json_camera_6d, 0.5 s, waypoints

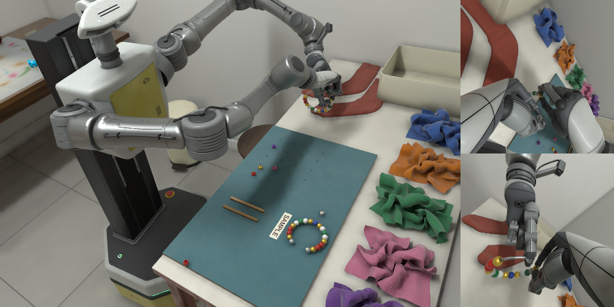R 330 -171 1192, 43 67 60, 76 -63 16, 0, tips 18 39 122, 19 62 123, 7 48 68, -11 47 60. L 281 -210 1195, -42 74 -52, -67 -64 -37, 1, tips 17 -39 134, 17 -63 135, 7 -49 68, -11 -47 60. Camera 786, -11 -75 -65
{"right": {"position": [0.330, -0.171, 1.192], "rotation": [-0.483, -0.389, 0.784, 0.762, -0.628, 0.158], "gripper": 0.000, "thumb": [0.018, 0.039, 0.122], "index": [0.019, 0.062, 0.123], "middle": [0.007, 0.048, 0.068], "ring": [-0.011, 0.047, 0.060]}, "left": {"position": [0.281, -0.210, 1.195], "rotation": [0.613, -0.192, -0.766, -0.669, -0.643, -0.373], "gripper": 0.001, "thumb": [0.017, -0.039, 0.134], "index": [0.017, -0.063, 0.135], "middle": [0.007, -0.049, 0.068], "ring": [-0.011, -0.047, 0.060]}}

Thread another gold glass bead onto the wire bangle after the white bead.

{"right": {"position": [0.331, -0.171, 1.193], "rotation": [-0.494, -0.406, 0.769, 0.768, -0.618, 0.168], "gripper": 0.000, "thumb": [0.017, 0.046, 0.119], "index": [0.020, 0.055, 0.120], "middle": [0.007, 0.048, 0.068], "ring": [-0.011, 0.047, 0.060]}, "left": {"position": [0.281, -0.211, 1.194], "rotation": [0.613, -0.193, -0.766, -0.669, -0.643, -0.373], "gripper": 0.000, "thumb": [0.024, -0.054, 0.129], "index": [0.020, -0.046, 0.128], "middle": [0.007, -0.049, 0.068], "ring": [-0.011, -0.047, 0.060]}}
